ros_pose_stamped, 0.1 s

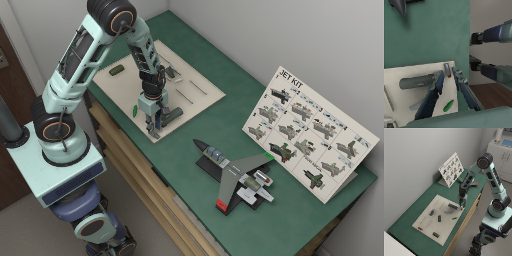R 355 6 60, -7 -2 -100, -98 -20 7, 27. Base. Camera -74 -754 1203, 38 47 -80, 78 -62 0
pose: {position: {x: 0.3553, y: 0.0055, z: 0.0598}, orientation: {x: 0.773, y: -0.634, z: -0.022, w: 0.028}}
gripper: {position: 0.0270}
base: {forward: 0.0000, left: 0.0000, turn_left: 0.000}

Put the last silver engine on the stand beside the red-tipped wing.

pose: {position: {x: 0.3553, y: 0.0055, z: 0.0548}, orientation: {x: 0.772, y: -0.634, z: -0.022, w: 0.028}}
